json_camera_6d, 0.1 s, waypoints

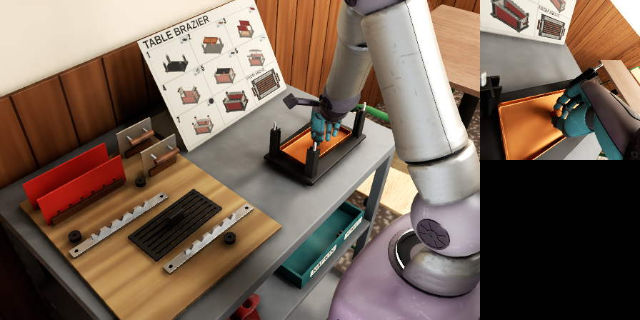R 198 -53 1125, 0 76 65, 4 -65 76, 5, tips 15 38 124, 22 62 125, 4 53 124, -13 53 122, -28 55 109. Base. Camera 738, 0 -76 -65
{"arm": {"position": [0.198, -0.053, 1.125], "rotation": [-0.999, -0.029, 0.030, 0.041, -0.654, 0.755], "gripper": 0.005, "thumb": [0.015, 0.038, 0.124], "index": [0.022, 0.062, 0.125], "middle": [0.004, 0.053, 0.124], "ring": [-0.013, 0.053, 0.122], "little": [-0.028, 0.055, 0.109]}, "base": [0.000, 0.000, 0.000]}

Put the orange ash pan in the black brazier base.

{"arm": {"position": [0.199, -0.054, 1.123], "rotation": [-1.000, 0.006, -0.010, -0.011, -0.654, 0.756], "gripper": 0.001, "thumb": [0.017, 0.051, 0.119], "index": [0.021, 0.052, 0.122], "middle": [0.004, 0.051, 0.123], "ring": [-0.013, 0.053, 0.122], "little": [-0.028, 0.055, 0.109]}, "base": [-0.001, 0.000, 0.000]}
